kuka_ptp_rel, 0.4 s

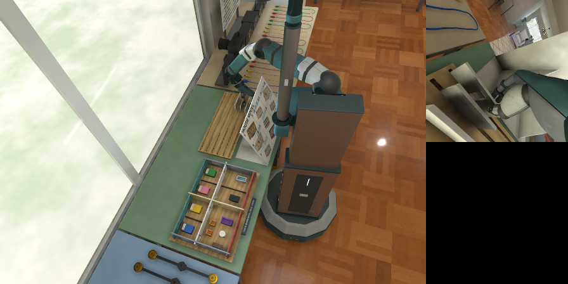R joints -58 78 67 75 151, 300 384 845, -31 6 -95, -16 -99 -1, 14, tips 15 33 124, 21 61 125, 4 61 125. Torso joints 797. Base. Camera -896 195 2203, 53 21 -82, 20 -97 -12

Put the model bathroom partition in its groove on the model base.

GRIP(0.0)
SET_thumb({thumb_x 0.1, thumb_y 5.0, thumb_z 0.1})
SET_index({index_x 0.0, index_y -6.4, index_z 0.1})
SET_middle({middle_x 0.0, middle_y -6.4, middle_z 0.2})
